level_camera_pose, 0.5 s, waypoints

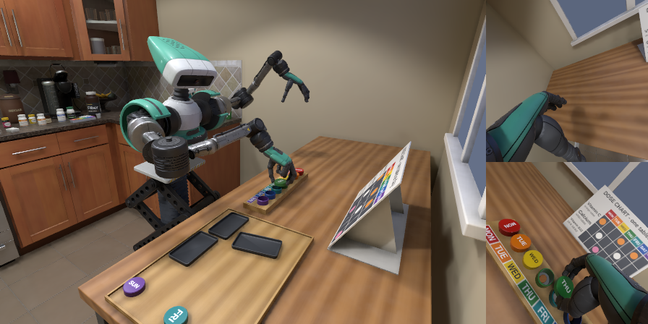R 140 398 899, -1 100 0, 97 1 -24, 38, tips 15 21 124, 24 73 125, 6 74 125, -10 43 56, -22 42 51. L 258 156 1334, 1 100 0, -100 1 1, 96, tips 15 12 123, 21 -106 124, 4 -106 125, -13 -107 122, -28 -104 102. Base. Camera 464, 0 34 94, 100 0 0
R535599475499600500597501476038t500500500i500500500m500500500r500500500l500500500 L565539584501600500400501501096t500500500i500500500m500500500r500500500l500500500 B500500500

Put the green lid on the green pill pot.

R538600479500600501597500476023t501509499i500496500m500495499 L564539583
